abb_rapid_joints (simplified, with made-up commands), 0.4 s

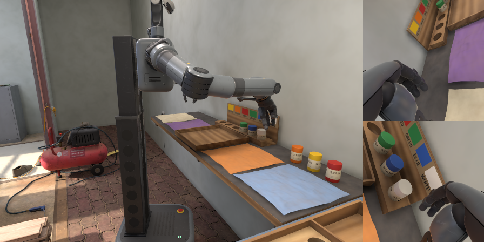R joints 35 62 -42 95 -108 48 152, 578 -171 929, 20 -15 -97, 57 82 -1, 60, tips 17 9 124, 27 85 125, 6 86 125, -13 40 67. L joints 42 141 -120 126 27 29 27, 220 519 936, 5 8 -100, -89 46 -1, 54, tips 17 -12 124, 27 -82 125, 6 -82 125, -13 -40 67. Torso joints 710. Base. Camera 190 -1204 1218, -2 97 -25, 100 2 -1
T_ROB_R: MoveAbsJ [35.5,61.8,-42.4,95.4,-108.1,47.5,152.2], v10, fine, tool0;
T_ROB_R: g_MoveTo 60.1;
T_ROB_R: Set_thumb [16.8,8.7,124.0];
T_ROB_R: Set_index [27.0,85.2,125.1];
T_ROB_R: Set_middle [5.6,85.5,124.8];
T_ROB_R: Set_ring [-13.1,40.4,66.7];
T_ROB_L: MoveAbsJ [42.3,140.8,-119.6,125.9,26.6,28.6,27.3], v10, fine, tool0;
T_ROB_L: g_MoveTo 53.8;
T_ROB_L: Set_thumb [16.9,-11.5,123.9];
T_ROB_L: Set_index [26.7,-81.9,125.2];
T_ROB_L: Set_middle [5.6,-81.8,124.9];
T_ROB_L: Set_ring [-13.1,-40.4,66.6];
Set_torso [709.8];
Set_base [0.0,0.0,0.0];

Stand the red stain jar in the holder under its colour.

T_ROB_R: MoveAbsJ [34.3,64.8,-39.3,89.2,-110.7,46.7,159.7], v300, fine, tool0;
T_ROB_R: g_MoveTo 60.5;
T_ROB_R: Set_thumb [16.9,8.4,124.0];
T_ROB_R: Set_index [26.8,85.4,125.1];
T_ROB_R: Set_middle [5.6,85.7,124.9];
T_ROB_R: Set_ring [-13.2,40.6,66.3];
T_ROB_L: g_MoveTo 53.7;
T_ROB_L: Set_thumb [16.9,-11.8,123.9];
T_ROB_L: Set_index [27.0,-82.5,125.2];
T_ROB_L: Set_ring [-13.1,-40.5,66.6];
Set_base [-0.2,0.0,0.0];
